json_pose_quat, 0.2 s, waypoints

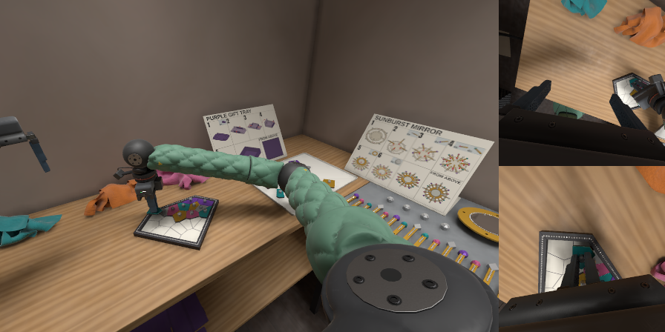R 763 -276 55, 0 0 -100, 81 -58 0, 11. L 788 -10 295, 0 0 -100, 0 -100 0, 110. Base. Camera 125 -69 552, 59 -64 -49, -74 -68 1
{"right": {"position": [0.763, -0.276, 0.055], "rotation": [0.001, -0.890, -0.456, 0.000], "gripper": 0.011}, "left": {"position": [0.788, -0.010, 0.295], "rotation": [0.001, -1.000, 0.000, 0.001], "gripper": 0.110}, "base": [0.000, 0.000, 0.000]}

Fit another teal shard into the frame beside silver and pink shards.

{"right": {"position": [0.763, -0.276, 0.051], "rotation": [0.001, -0.890, -0.456, -0.001], "gripper": 0.000}}
